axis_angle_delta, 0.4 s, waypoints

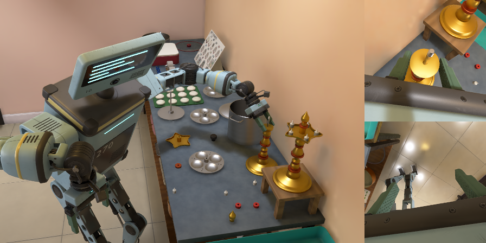R 373 -374 383, 0 0 -100, 0 -100 0, 110. L 562 562 244, 71 -17 -68, -25 -97 -2, 53. Base. Camera 994 -837 1169, -46 71 -54, 84 55 0

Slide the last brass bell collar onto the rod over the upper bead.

right position: 0.0 0.0 0.0
left position: 0.0 -0.1 0.0; rotation: 0.13 -0.99 -0.06 0.1; gripper: 6.8
base: 0.0 0.0 0.0
